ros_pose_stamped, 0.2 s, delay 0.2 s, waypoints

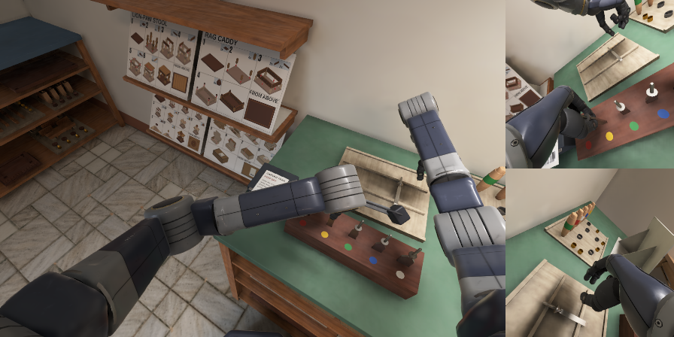R 557 -482 103, -2 -4 -100, -46 -89 5, 23, tips 15 28 125, 23 66 125, 6 66 125, -10 40 66, -22 39 60. L 428 -188 122, -5 0 -100, -90 43 5, 0, tips 15 -36 124, 17 -51 125, 6 -45 62, -10 -43 56, -22 -42 51. Base. Camera 112 1 649, 65 3 -76, 4 -100 0
right_pose: {position: {x: 0.5575, y: -0.4821, z: 0.1034}, orientation: {x: 0.972, y: -0.235, z: -0.006, w: 0.024}}
right_gripper: {position: 0.0231}
right_thumb: {thumb_x: 0.0146, thumb_y: 0.0277, thumb_z: 0.1247}
right_index: {index_x: 0.0233, index_y: 0.0655, index_z: 0.1251}
right_middle: {middle_x: 0.0060, middle_y: 0.0661, middle_z: 0.1250}
right_ring: {ring_x: -0.0097, ring_y: 0.0398, ring_z: 0.0662}
right_little: {little_x: -0.0215, little_y: 0.0390, little_z: 0.0599}
left_pose: {position: {x: 0.4278, y: -0.1884, z: 0.1218}, orientation: {x: 0.533, y: -0.846, z: -0.014, w: 0.021}}
left_gripper: {position: 0.0000}
left_thumb: {thumb_x: 0.0152, thumb_y: -0.0361, thumb_z: 0.1244}
left_index: {index_x: 0.0167, index_y: -0.0508, index_z: 0.1253}
left_middle: {middle_x: 0.0060, middle_y: -0.0449, middle_z: 0.0624}
left_ring: {ring_x: -0.0100, ring_y: -0.0429, ring_z: 0.0556}
left_little: {little_x: -0.0218, little_y: -0.0418, little_z: 0.0508}
base: {forward: 0.0000, left: 0.0000, turn_left: 0.000}

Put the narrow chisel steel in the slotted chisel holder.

right_pose: {position: {x: 0.5575, y: -0.4820, z: 0.1034}, orientation: {x: 0.972, y: -0.235, z: -0.006, w: 0.024}}
right_gripper: {position: 0.0228}
right_thumb: {thumb_x: 0.0151, thumb_y: 0.0282, thumb_z: 0.1237}
right_index: {index_x: 0.0234, index_y: 0.0657, index_z: 0.1243}
right_middle: {middle_x: 0.0060, middle_y: 0.0662, middle_z: 0.1250}
right_ring: {ring_x: -0.0098, ring_y: 0.0408, ring_z: 0.0657}
right_little: {little_x: -0.0206, little_y: 0.0389, little_z: 0.0597}
left_pose: {position: {x: 0.4279, y: -0.1888, z: 0.1063}, orientation: {x: 0.531, y: -0.847, z: -0.014, w: 0.021}}
left_thumb: {thumb_x: 0.0178, thumb_y: -0.0500, thumb_z: 0.1197}
left_index: {index_x: 0.0177, index_y: -0.0426, index_z: 0.1224}
left_middle: {middle_x: 0.0060, middle_y: -0.0450, middle_z: 0.0623}
left_ring: {ring_x: -0.0102, ring_y: -0.0432, ring_z: 0.0554}
left_little: {little_x: -0.0210, little_y: -0.0409, little_z: 0.0514}
base: {forward: 0.0001, left: 0.0005, turn_left: 0.000}
